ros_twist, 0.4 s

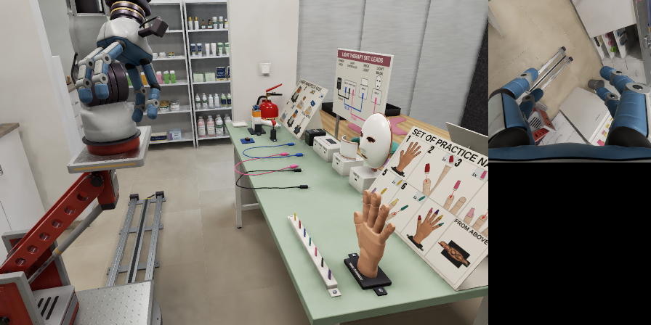R 321 -447 460, -13 -55 -83, -56 -65 52, 92, tips 18 -54 147, 18 53 147, -18 53 147, -18 -53 147. Base. Camera 427 -1014 577, 17 90 -40, 98 -20 -3

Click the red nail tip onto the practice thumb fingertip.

twist: {linear: {x: 0.079, y: -0.008, z: -0.057}, angular: {x: 0.01, y: 0.40, z: 0.58}}
gripper: {position: 0.092}
thumb: {thumb_x: 0.000, thumb_y: 0.000, thumb_z: 0.000}
index: {index_x: 0.000, index_y: 0.000, index_z: 0.000}
middle: {middle_x: 0.000, middle_y: 0.000, middle_z: 0.000}
ring: {ring_x: 0.000, ring_y: 0.000, ring_z: 0.000}
cmd_vel: {linear: {x: 0.000, y: 0.000}, angular: {z: 0.000}}
